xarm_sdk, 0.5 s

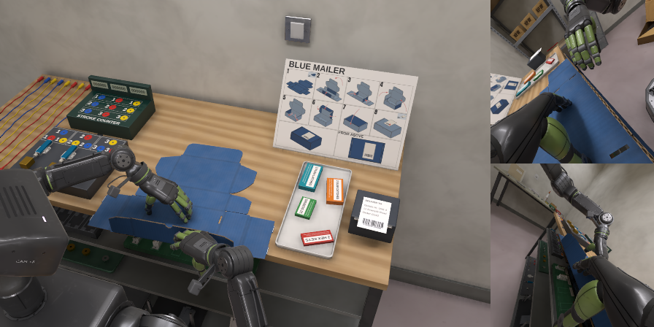R 382 -97 878, 17 33 -93, 41 84 37, 96, tips 15 -12 123, 21 106 124, 4 106 125, -14 107 122, -28 105 102. L 523 35 864, 2 -2 -100, -4 100 -2, 96, tips 16 12 122, 21 -106 124, 4 -108 124, -13 -107 122, -28 -104 102. Base. Camera -247 -487 1868, 70 25 -67, 31 -95 -3
right.set_servo_cartesian([381.6, -96.8, 877.8, 158.5, 0.5, 153.9])
right.set_gripper_position(850)
right.move_thumb(15.1, -12.1, 123.0)
right.move_index(21.2, 106.2, 124.0)
right.move_middle(3.9, 106.3, 124.9)
right.move_ring(-13.7, 106.8, 121.5)
right.move_little(-27.8, 105.0, 101.8)
left.set_servo_cartesian([523.3, 34.6, 864.5, -178.7, 1.4, -177.8])
left.set_gripper_position(850)
left.move_thumb(16.1, 12.1, 122.2)
left.move_index(21.1, -105.7, 124.2)
left.move_middle(4.0, -108.5, 124.5)
left.move_ring(-12.5, -106.9, 121.6)
left.move_little(-28.1, -104.4, 102.2)
base.move(0.0, 0.0, 0.0)

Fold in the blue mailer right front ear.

right.set_servo_cartesian([357.0, -200.2, 868.5, 170.8, 0.3, 152.5])
right.move_thumb(14.9, -12.0, 123.1)
right.move_index(21.1, 105.6, 124.3)
right.move_middle(3.9, 106.1, 124.9)
right.move_ring(-12.7, 106.8, 121.5)
right.move_little(-28.9, 104.9, 101.9)
left.set_servo_cartesian([520.5, 35.5, 850.1, -178.5, 0.8, -178.3])
left.set_gripper_position(791)
left.move_thumb(12.7, 6.6, 123.1)
left.move_middle(6.0, -105.5, 126.5)
base.move(-0.1, 0.0, 0.0)
